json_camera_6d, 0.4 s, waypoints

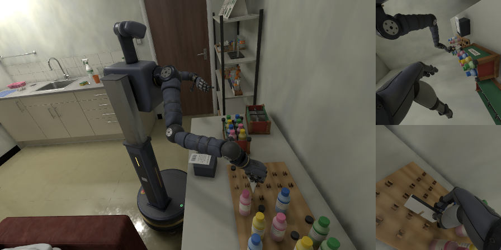R 293 239 783, 14 83 54, 99 -12 -7, 0, tips 15 38 123, 24 51 125, 6 51 125, -10 40 61, -21 40 55. L 161 -259 1284, 88 38 -28, 43 -38 82, 96, tips 15 12 123, 21 -106 124, 4 -106 125, -13 -107 122, -28 -104 102. Base. Camera 1572, -13 -83 -54
{"right": {"position": [0.293, 0.239, 0.783], "rotation": [-0.003, -0.542, 0.840, 0.991, -0.117, -0.072], "gripper": 0.000, "thumb": [0.015, 0.038, 0.123], "index": [0.024, 0.051, 0.125], "middle": [0.006, 0.051, 0.125], "ring": [-0.010, 0.040, 0.061], "little": [-0.021, 0.040, 0.055]}, "left": {"position": [0.161, -0.259, 1.284], "rotation": [-0.203, 0.844, 0.497, 0.427, -0.380, 0.820], "gripper": 0.096, "thumb": [0.015, 0.012, 0.123], "index": [0.021, -0.106, 0.124], "middle": [0.004, -0.106, 0.125], "ring": [-0.013, -0.107, 0.122], "little": [-0.028, -0.104, 0.102]}, "base": [0.000, 0.000, 0.000]}

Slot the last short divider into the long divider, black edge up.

{"right": {"position": [0.358, 0.173, 0.818], "rotation": [-0.226, -0.506, 0.832, 0.964, -0.238, 0.118], "gripper": 0.000, "thumb": [0.023, 0.084, 0.091], "index": [0.016, 0.026, 0.110], "middle": [0.004, 0.025, 0.107], "ring": [-0.010, 0.041, 0.058], "little": [-0.021, 0.040, 0.053]}, "left": {"position": [0.162, -0.259, 1.284], "rotation": [-0.204, 0.844, 0.496, 0.427, -0.379, 0.821], "gripper": 0.096, "thumb": [0.015, 0.012, 0.123], "index": [0.021, -0.106, 0.124], "middle": [0.004, -0.106, 0.125], "ring": [-0.013, -0.107, 0.122], "little": [-0.028, -0.104, 0.102]}, "base": [0.000, 0.000, 0.000]}
